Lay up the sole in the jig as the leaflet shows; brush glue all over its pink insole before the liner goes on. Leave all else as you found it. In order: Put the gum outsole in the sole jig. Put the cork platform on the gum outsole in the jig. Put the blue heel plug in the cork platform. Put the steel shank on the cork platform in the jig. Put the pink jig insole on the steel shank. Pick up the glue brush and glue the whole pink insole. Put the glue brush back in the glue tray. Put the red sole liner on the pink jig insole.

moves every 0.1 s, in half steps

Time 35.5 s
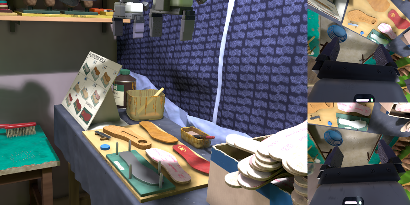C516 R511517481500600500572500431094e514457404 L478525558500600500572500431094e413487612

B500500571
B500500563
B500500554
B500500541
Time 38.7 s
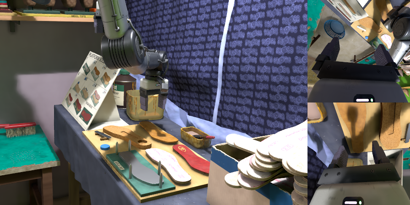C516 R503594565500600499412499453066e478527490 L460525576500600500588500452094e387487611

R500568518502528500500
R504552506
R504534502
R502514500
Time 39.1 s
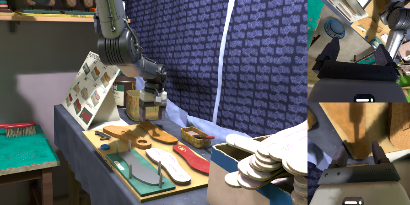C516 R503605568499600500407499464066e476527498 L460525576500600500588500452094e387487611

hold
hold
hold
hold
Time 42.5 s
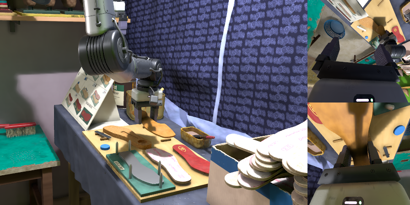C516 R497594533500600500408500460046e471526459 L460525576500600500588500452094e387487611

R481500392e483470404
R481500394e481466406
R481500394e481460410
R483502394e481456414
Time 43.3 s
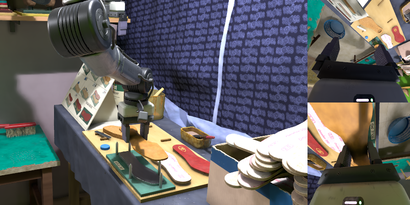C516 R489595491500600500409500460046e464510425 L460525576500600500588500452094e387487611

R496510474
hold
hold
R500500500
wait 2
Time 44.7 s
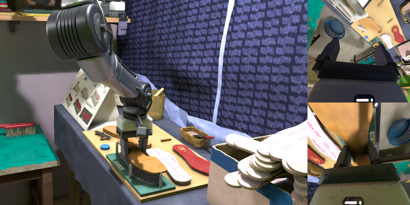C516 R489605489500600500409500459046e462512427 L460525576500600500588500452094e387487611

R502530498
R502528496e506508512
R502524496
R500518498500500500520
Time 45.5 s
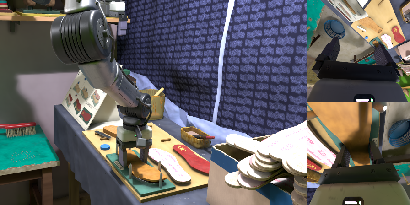C516 R489612489499600500409499459054e463515431 L460525576500600500588500452094e387487611

R500500500
hold
hold
R500488500
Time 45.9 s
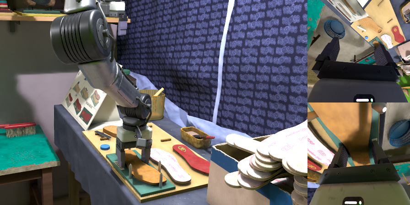C516 R489612489500600500409500459066e463515431 L460525576500600500588500452094e387487611

R500470502
R500446508500498498500
R500434522500496498500
R498448554500492500500e512506510
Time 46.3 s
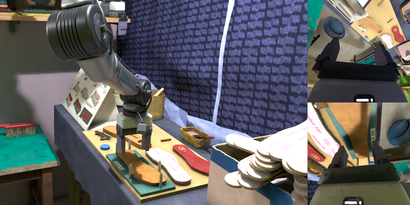C516 R489603491500600500409500458066e462512427 L460525576500600500588500452094e387487611

R495472586500488500500e520528544
R495490608500486500500e520542568
R493498612500486500500e517544580
R493500612500484500500
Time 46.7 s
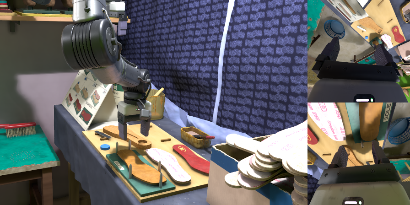C516 R488599513500600500414500449066e466519439 L460525576500600500588500452094e387487611

R495500612500484500500
R495500610500484502500
R495502604500486500500
R495514586500488500500
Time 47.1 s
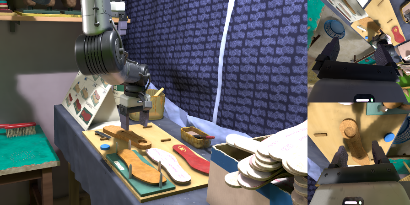C516 R487599533500600500420500441066e468526458 L460525576500600500588500452094e387487611

R496528562500492500500e512514564
R498532532
R500526510500498500500
R500514500
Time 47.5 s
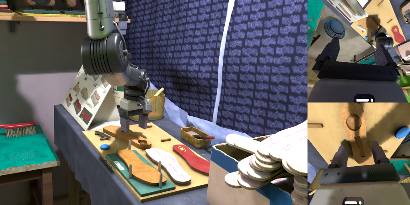C516 R487605541500600499422500438066e470528468 L460525576500600500588500452094e387487611

hold
R500500500
hold
hold
R500510500
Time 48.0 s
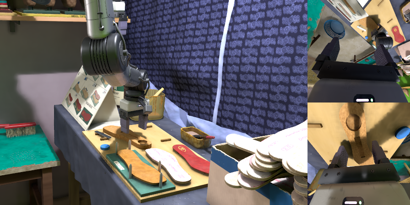C516 R487606541500600500422500437066e470528468 L460525576500600500588500452094e387487611

R500522500
R500534500
R500540500
R500534500
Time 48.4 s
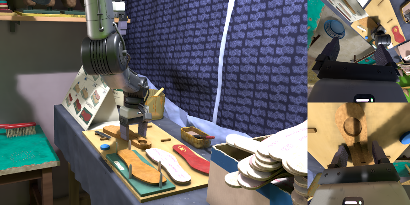C516 R487613541500600499422499437066e469529471 L460525576500600500588500452094e387487611

R502522502502500500476
R500510500
R500504500500500500500
hold
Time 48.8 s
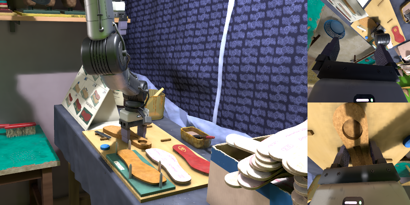C516 R487615542500600500422500437053e469529472 L460525576500600500588500452094e387487611

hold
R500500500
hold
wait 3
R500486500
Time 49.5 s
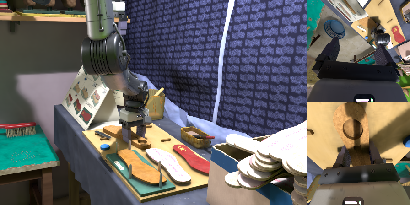C516 R487615542500600500422500437050e469529472 L460525576500600500588500452094e387487611

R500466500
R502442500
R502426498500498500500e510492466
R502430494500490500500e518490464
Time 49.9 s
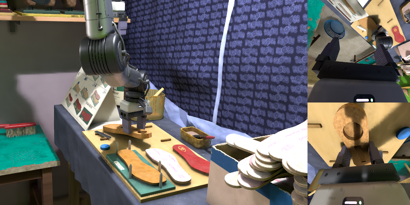C516 R487604542500600500422500437050e470528467 L460525576500600500588500452094e387487611

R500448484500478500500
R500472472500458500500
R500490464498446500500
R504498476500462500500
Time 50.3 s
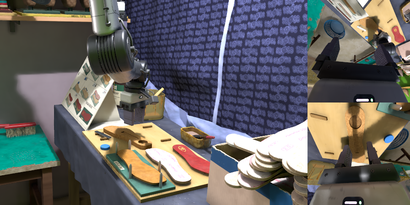C516 R487597537501600500441500419042e476526460 L460525576500600500588500452094e387487611

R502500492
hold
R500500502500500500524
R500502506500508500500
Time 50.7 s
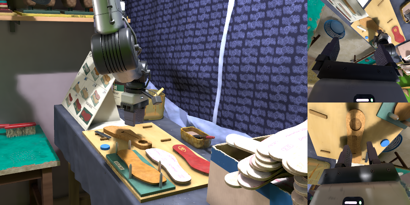C516 R487597536500600500447500415042e477525459 L460525576500600500588500452094e387487611

R500506512500516500500
R496512518500526500500
R498516522500532500500
R496524524500532500500
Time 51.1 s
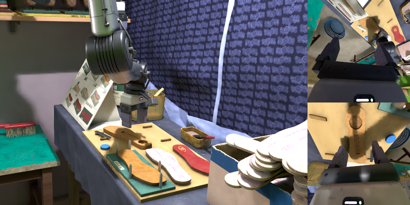C516 R487599538500600500436500423066e473527463 L460525576500600500588500452094e387487611

R498530522500530500500
R498530514500520500500
R500524508500510500500
hold
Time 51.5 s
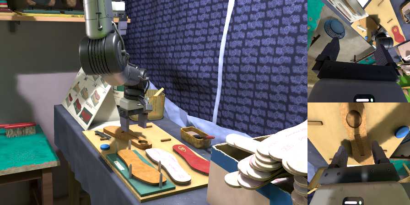C516 R486605542500600500423500436066e469528468 L460525576500600500588500452094e387487611

R500504500
hold
hold
R500500500
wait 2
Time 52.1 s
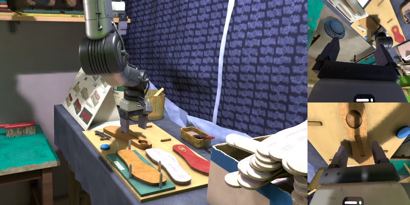C516 R486606542500600500423500436066e469529468 L460525576500600500588500452094e387487611

R502510498500502500500
R502522496
R504534496
R504540496500502500500
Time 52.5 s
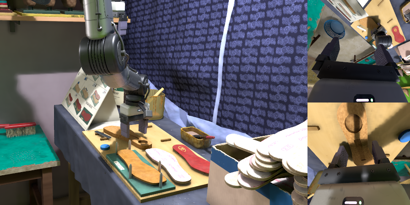C516 R487611541500600500422500437066e468529470 L460525576500600500588500452094e387487611

R502534498e506502514
R500522500500500500476
R500510500
R500506500
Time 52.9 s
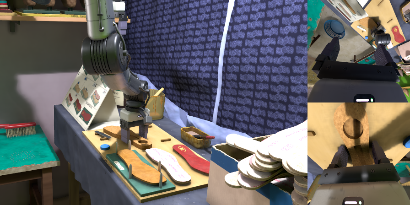C516 R487615541500600500422500438066e469529472 L460525576500600500588500452094e387487611

hold
R500500500
hold
hold
hold
R500500500500500500490
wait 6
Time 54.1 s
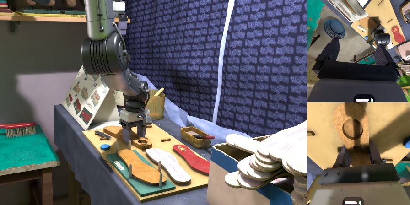C516 R487615541500600500422500437050e469529472 L460525576500600500588500452094e387487611

R500484500
R500466500
R502442500
R502426498
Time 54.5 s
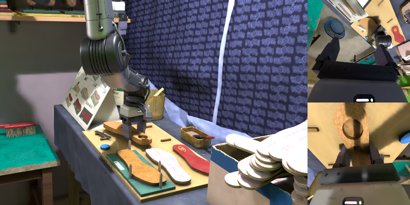C516 R487609541500600500422500437050e469529469 L460525576500600500588500452094e387487611

R500428494500490500500
R500446486500478500500e524490466
R500472472500458500500e542484462
R502490460500440500500
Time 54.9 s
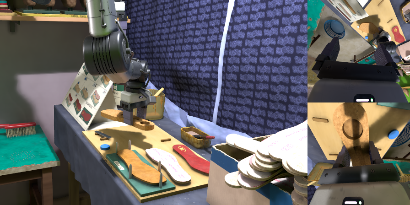C516 R487597539500600500429500430050e473526462 L460525576500600500588500452094e387487611

R502498456500430502500
R502500456500428502500
R502500456500428500500
R502500454500430500500
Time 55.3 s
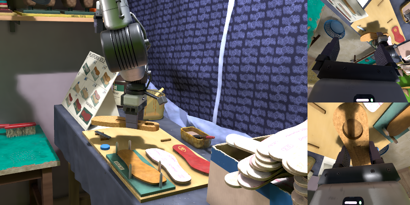C516 R488597529500600500478500403050e485521453 L460525576500600500588500452094e387487611

R502500454500430500500e560466470
R502500456500430502500e562464474
R502500456500428500500e558464478
R500500456500430500500
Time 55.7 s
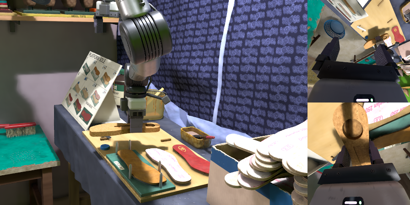C516 R488597521500600500522500402050e497514447 L460525576500600500588500452094e387487611

R502500454498430500500
R502500456498430502500
R502500456500428502500
R502500456500428500500
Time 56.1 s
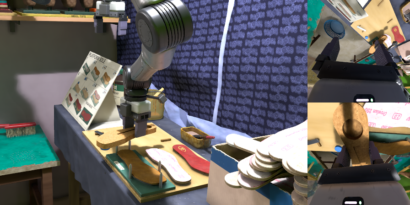C516 R488597511500600500572500430050e506507444 L460525576500600500588500452094e387487611

R502498454500430500500
R502498456500430500500
R502500456500430502500
R500500456498430500500
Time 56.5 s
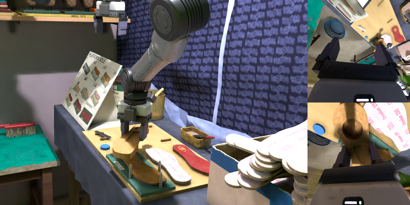C516 R489597501500600500597500474050e514500443 L460525576500600500588500452094e387487611

R500500456498428500500
R500500456500430500500
R502502458500436502500
R502506464500446500500
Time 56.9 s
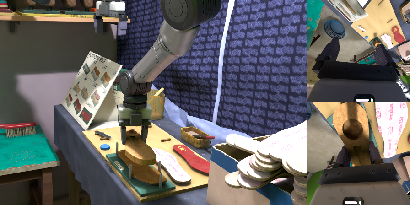C516 R489597493500600500598500518050e519494442 L460525576500600500588500452094e387487611

R502514478500464500500
R500516488500482500500
R500512496500492500500
hold
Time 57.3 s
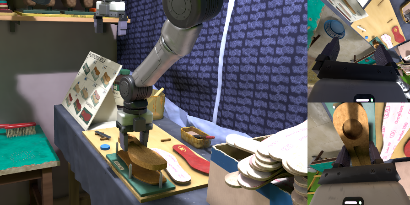C516 R489600489500600500591500541050e520494443 L460525576500600500588500452094e387487611

hold
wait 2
R500506502
R502514502
R502522502
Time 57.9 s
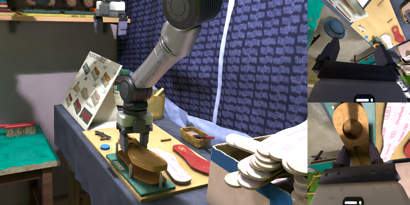C516 R489601489500600500591500541050e519495443 L460525576500600500588500452094e387487611

R500526500
R500528498
R500528496
R502524496
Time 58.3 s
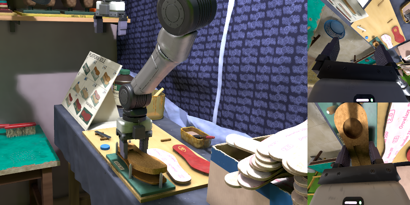C516 R489607490501600499591500541050e517498445 L460525576500600500588500452094e387487611

R502520496502500502516
hold
hold
hold
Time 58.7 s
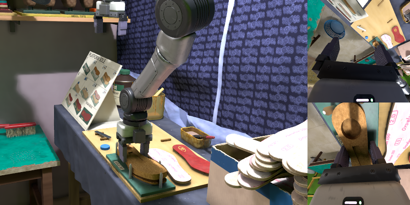C516 R489609489499600500591500541060e516499445 L460525576500600500588500452094e387487611

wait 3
R500500500
hold
hold
R500488500e510492502
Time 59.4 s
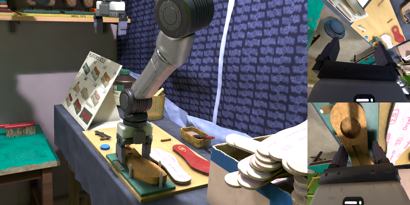C516 R489609489500600500591500541066e516499445 L460525576500600500588500452094e387487611

R498474502
R492456512
R480448526500500500484
R460460550
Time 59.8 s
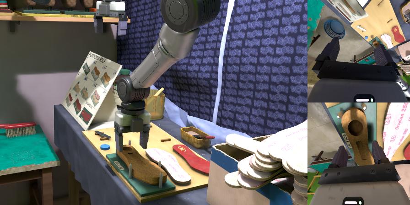C516 R486600493500600500591500541066e519496445 L460525576500600500588500452094e387487611

R446482572
R433496584
R431500586
R435500584
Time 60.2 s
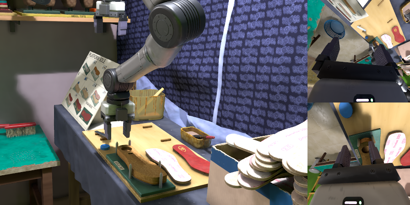C516 R473599509500600500591500541050e513506452 L460525576500600500588500452094e387487611

R437504578
R450516564
R464528544
R482530524
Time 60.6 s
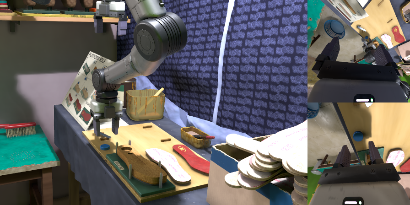C516 R464603521500600500591500541050e504515462 L460525576500600500588500452094e387487611

R492522508
R500512500
hold
hold
R500500500
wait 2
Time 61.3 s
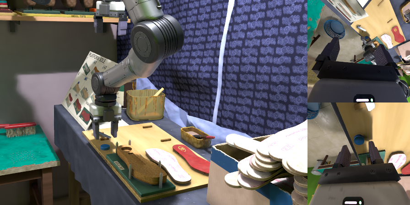C516 R463605522500600500591500541050e502517463 L460525576500600500588500452094e387487611

R500512502
R500524502
R500534504
R500538502
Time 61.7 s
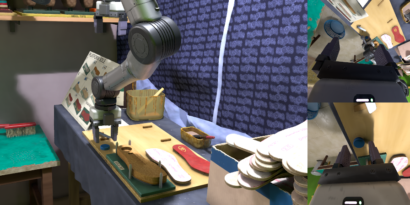C516 R463609522500600500591500541050e500518465 L460525576500600500588500452094e387487611

R500534502
R500522500500500498475
R500510500
R500504500500500500500
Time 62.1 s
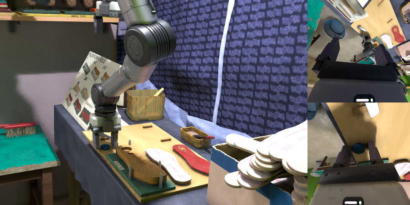C516 R464614522500600500591500541050e498520467 L460525576500600500588500452094e387487611

R500502500
hold
hold
R500500500
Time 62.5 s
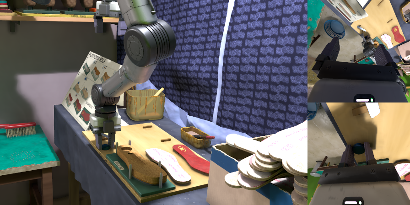C516 R463615522500600500591500541030e498520467 L460525576500600500588500452094e387487611

hold
hold
R500500500500500500494
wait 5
R500488500
R500470500e518490496
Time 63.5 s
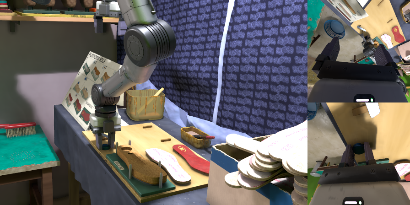C516 R463614522500600500591500541029e498519466 L460525576500600500588500452094e387487611

R502446498
R508430494
R526434472
R544450450
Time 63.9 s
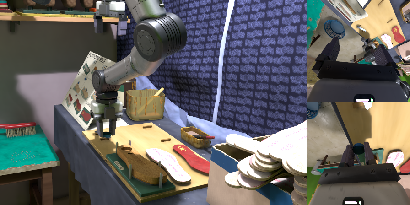C516 R465601520500600500591500541029e505514462 L460525576500600500588500452094e387487611

R562474434
R568492428
R562500434
R550502446
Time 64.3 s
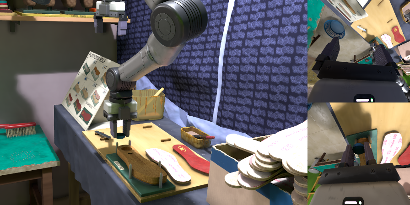C516 R478598507500600500591500541029e515504452 L460525576500600500588500452094e387487611

R532506466
R518508480
R506506492
hold
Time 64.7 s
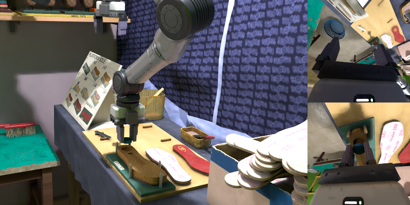C516 R483599502500600500591500541029e517501449 L460525576500600500588500452094e387487611

hold
hold
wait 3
R500514500
R500524500
